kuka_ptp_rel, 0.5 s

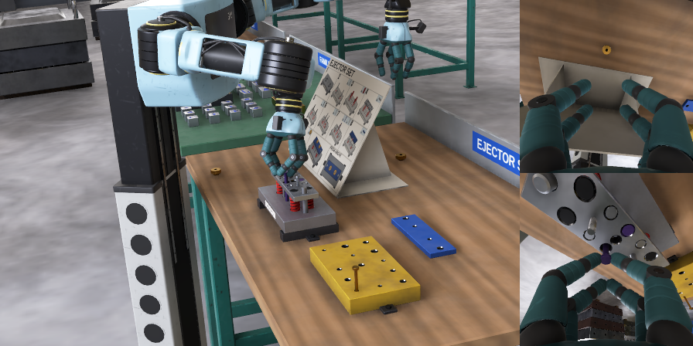R joints 85 18 -108 123 -95 93 -58, 257 -78 946, -9 -33 -94, 97 -25 0, 8, tips 19 -12 130, 19 12 130, -19 6 128, -19 -6 128. L joints 99 70 -96 98 -82 94 -22, 459 359 1070, -7 -5 -100, 65 -76 0, 36, tips 19 26 131, 19 -26 131, -19 -26 131, -19 26 131. Torso joints 777. Base. Camera 702 -1615 1521, -29 90 -34, 96 28 -8

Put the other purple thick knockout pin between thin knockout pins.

R: PTP_REL {A1 -0.70, A2 -0.22, A3 -0.86, A4 -0.67, A5 -1.06, A6 -0.62, A7 -0.19}
R: GRIP(0.0)
L: GRIP(35.5)
